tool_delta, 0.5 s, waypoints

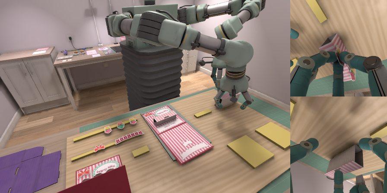R 348 364 508, 26 94 22, -58 -3 82, 76, tips 0 -46 146, 40 23 147, -40 23 147. L 339 340 609, 3 98 -18, -41 17 90, 3, tips 0 10 146, 9 -5 146, -7 -5 146. Base. Camera 459, -3 53 85, 100 6 0

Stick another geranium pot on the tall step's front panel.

R510509529500500501501t500499500i499500500m501500500 L496498530501499500499t500498500i500500500m499500500 B500500500
